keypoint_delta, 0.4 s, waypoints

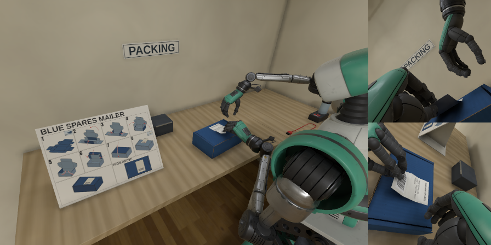R 280 521 959, 7 100 2, -95 8 -31, 31, tips 15 24 124, 21 70 126, 4 70 126, -12 71 122, -27 72 109. L 246 541 835, -55 49 67, 31 87 -38, 0, tips 15 -40 124, 21 -51 126, 4 -51 125, -12 -46 121, -28 -49 109. Base. Camera 1456, 2 52 85, 100 -3 0

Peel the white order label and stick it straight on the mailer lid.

R445523460505499503496500500t500500501i500500500m500500500l500500500 L498500499502500502502500502t502488496i499508497m500504498r500500499l500500500 B500500500
